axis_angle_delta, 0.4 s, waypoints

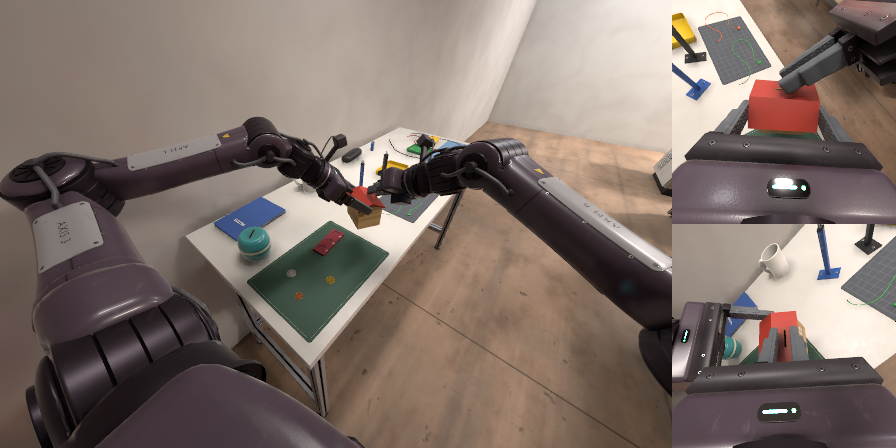R 590 277 203, 23 78 -58, 75 -53 -41, 16. L 559 305 183, 62 -44 -65, -58 -81 0, 93. Camera 123 55 522, 61 46 -65, 60 -80 0

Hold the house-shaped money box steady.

right position: 0.0 0.0 0.0; rotation: 0.68 -0.69 0.24 0.1; gripper: 1.6
left position: 0.0 0.0 0.0; gripper: 8.3
